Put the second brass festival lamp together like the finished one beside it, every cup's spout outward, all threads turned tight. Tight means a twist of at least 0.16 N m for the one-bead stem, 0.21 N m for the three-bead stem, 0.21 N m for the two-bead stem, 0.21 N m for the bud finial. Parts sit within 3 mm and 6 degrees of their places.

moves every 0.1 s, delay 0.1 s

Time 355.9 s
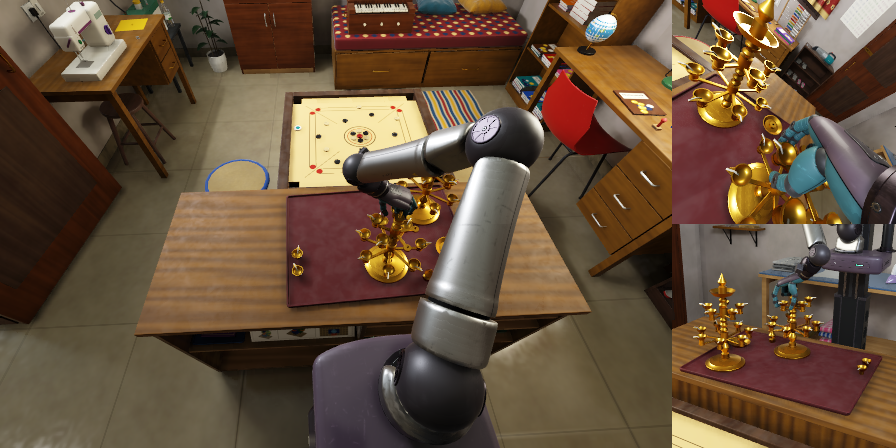C555 R545675386507600501600493505042t515519624i523575625m506575625r490540564l478540558e561567334 E494554

Rr500500502
hold
Rl500499501
R500498499i500499500
R500488499
R500476499
R501460498
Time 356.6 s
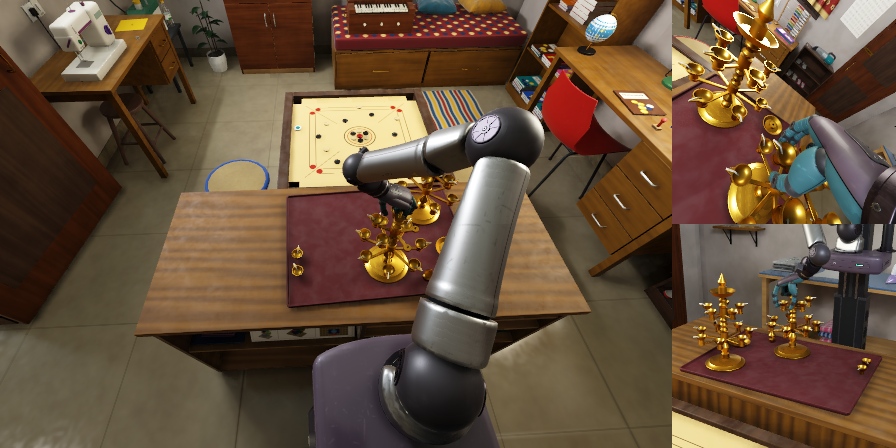C555 R545674386507600501600493506041t515519624i523575625m506575625r490540566l478539560e561567334 E494554

R498451498
R481460499499501500500
R462477500
R445498501498501500500
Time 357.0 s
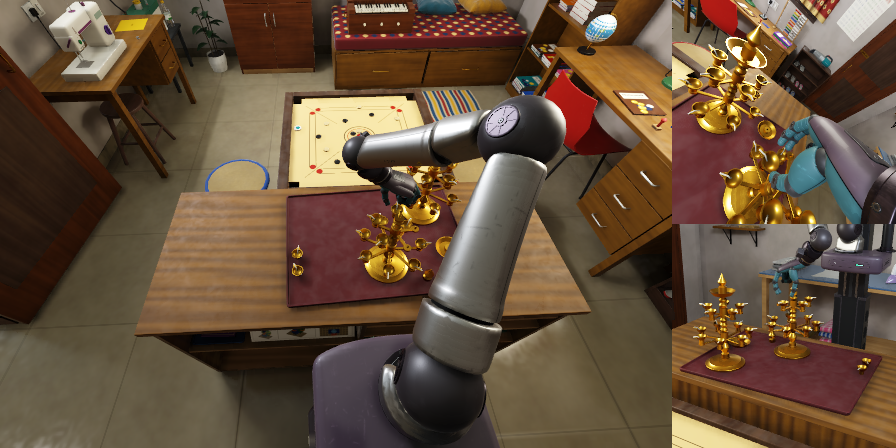C555 R544660386507600501600493505041t515519624i523575625m506575625r490540566l478539560e560559328 E494554

R439510501
R437517500499499500500
R438521498499497500500
R440525497498492500500e464528521
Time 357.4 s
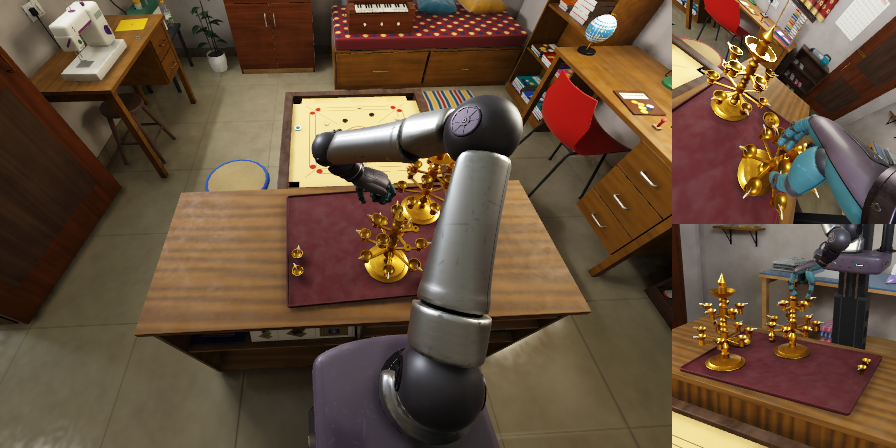C555 R525661387507600499600493505041t515519624i523575625m506575625r490540566l478539560e549563335 E494554

R442528495498487500500e465528518
R444531493499482500500
R446533492499478500500
R448535490499474500500
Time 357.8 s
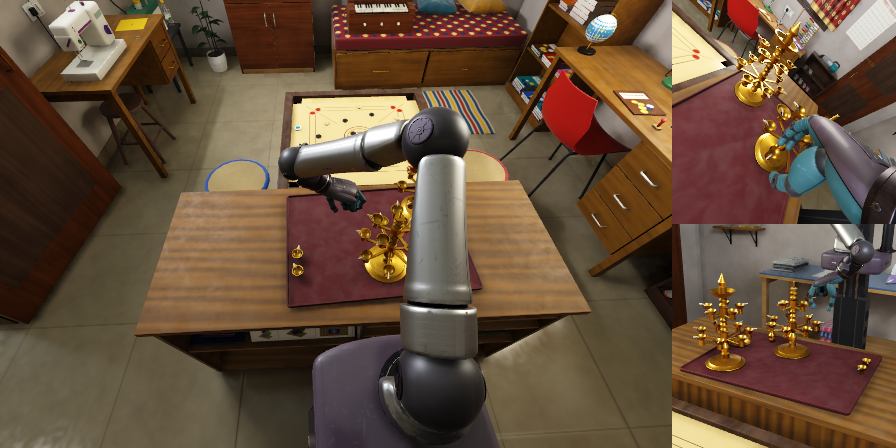C555 R505670386508600498598493517041t515519624i523575625m506575625r490540566l478539560e537572341 E494554

R449538488499470500500
R451540487499467500500
R452541486499466500500
R453541485499467500500
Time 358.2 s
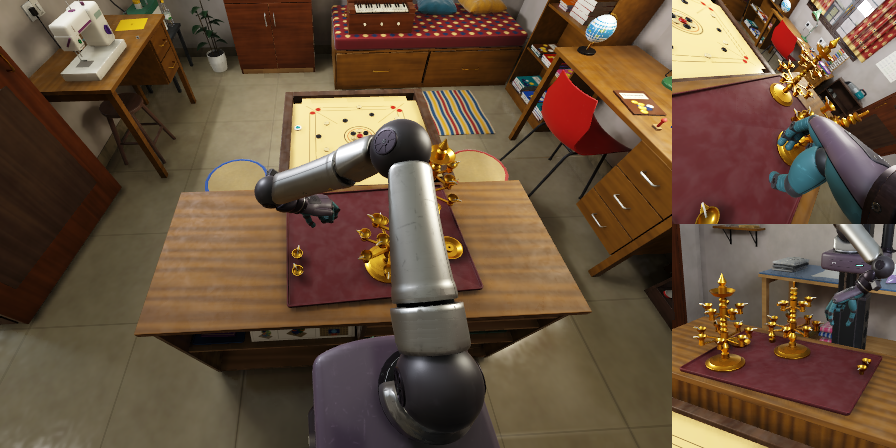C555 R487683383509600499587493548041t515519624i523575625m506575625r490540566l478539560e526580344 E494554

R455541481499470500500
R464542473500481499500
R474542465500493499500
R485541458499507499500
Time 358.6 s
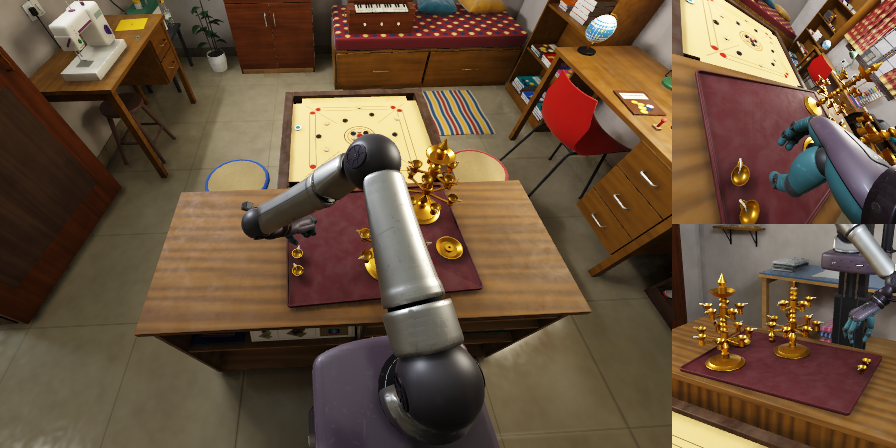C555 R472697377510600500566493575041t515519624i523575625m506575625r490540566l478539560e515588344 E494554

R494538457499515499500
R499533465499515499500
R501528476500511500500
R501519488500506500500
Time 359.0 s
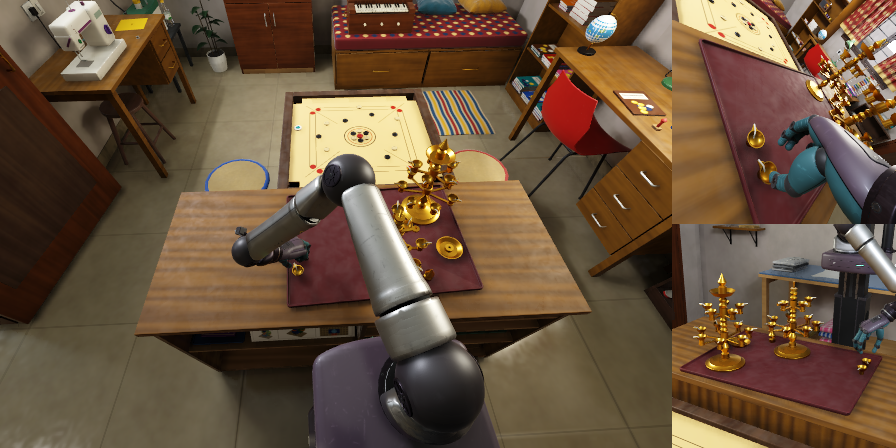C555 R468711364511599498573493568041t515519624i523575625m506575625r490540566l478539560e506598344 E494554

hold
hold
hold
hold
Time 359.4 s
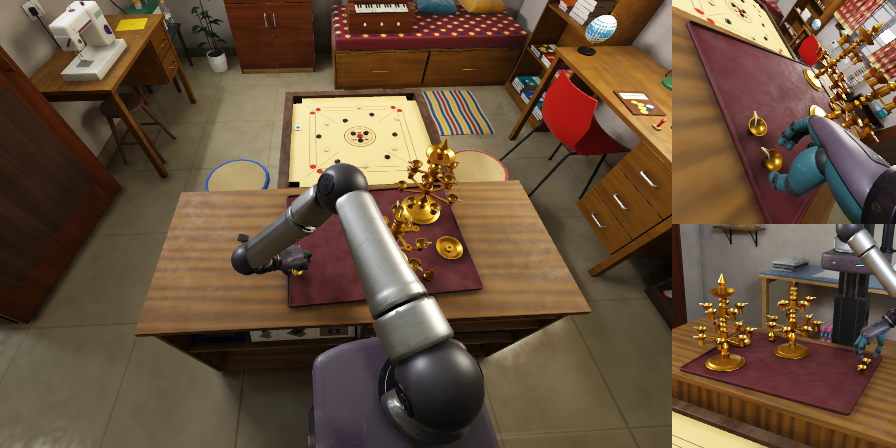C555 R468716361511599498577493564041t515519624i523575625m506575625r490540566l478539560e504603344 E494554

R501504499
R501509499
R501512499
R501513499e500514501
R501512499t500505500i500498500m500498500l501500499e502511501
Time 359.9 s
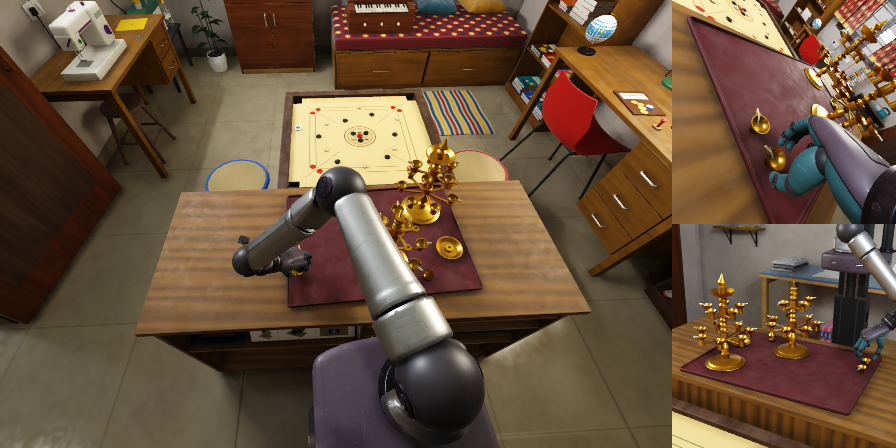C555 R468719361511599498577493564041t515519624i523575625m506575625r490540566l478539560e503605344 E494554

R502511499i500495500m500495500l501500500
R501509499m500495500
R501508499t500504500i500498500m500498500l500500499
R501507500i500496500m500496500l500501500
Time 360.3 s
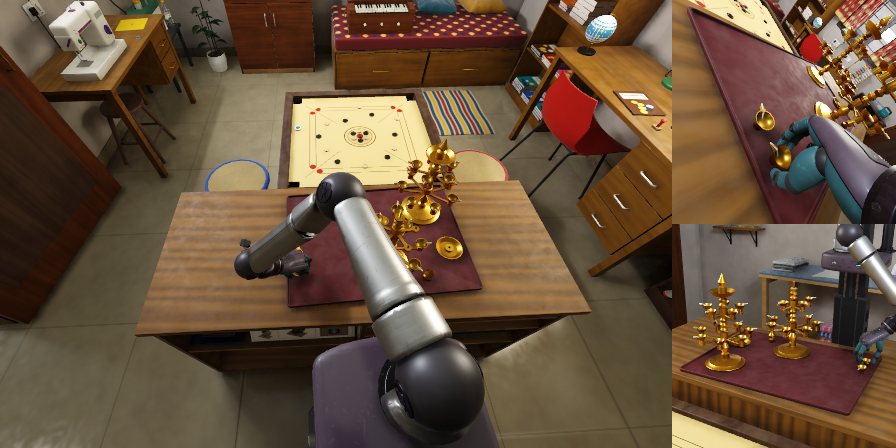C555 R468723361511599498577493564032t515523624i523570625m506571625r490540566l479539560e503609344 E494554

R501506500i500498500m500498500
R501504499t500502500i500497500m500497500l500500501
Rt500504499m500498499l500500499
Rt499500500i501500500m500499500l500499500
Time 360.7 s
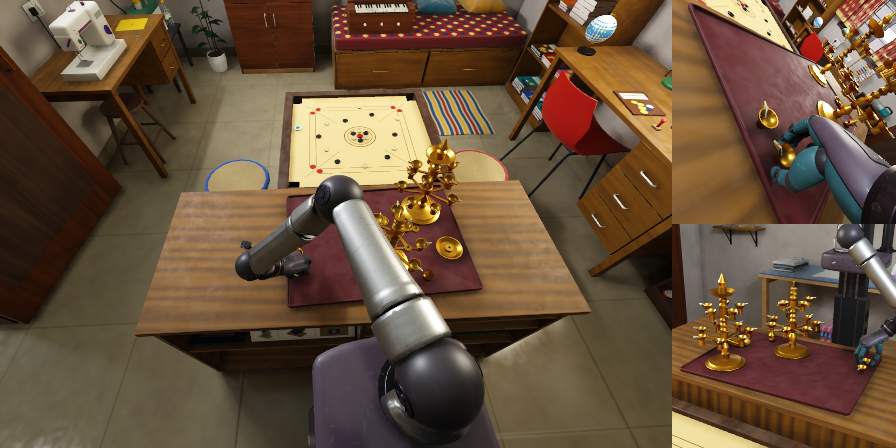C555 R468725361511599498577493564026t515526624i523567625m506568625r490540566l479539560e503610344 E494554

Rt500504499i500498499m500498499l500500499
Rt501507498i499496499m500496499r500500497l500500498
R501500500t501510498i499495499m500495499l501500497
Rr500500497l501501497
Rt500506499i500497499m500497499r500500497
